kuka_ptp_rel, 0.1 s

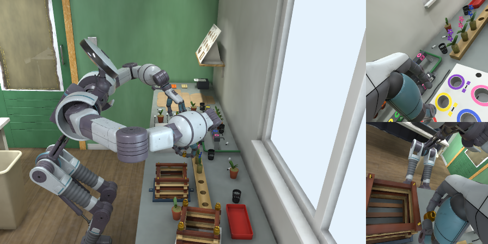R joints 139 55 -106 104 134 -94 -104, 597 -251 159, 0 0 -100, -87 50 0, 8, tips 24 37 133, 26 76 135, 9 56 80. L joints 116 77 -73 139 74 -68 40, 559 226 177, 0 0 -100, -90 44 0, 36, tips 21 -29 153, 34 -86 155, 9 -86 155. Torso joints 338. Base. Camera 507 -1596 976, 5 91 -42, 100 -4 3

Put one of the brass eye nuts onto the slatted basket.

R: PTP_REL {A1 -0.73, A2 0.21, A3 0.07, A4 0.14, A5 -0.42, A6 0.56, A7 -0.44}
R: GRIP(0.0)
L: PTP_REL {A1 -0.02, A2 0.10, A3 0.00, A4 0.00, A5 0.04, A6 0.09, A7 -0.08}
L: GRIP(36.0)
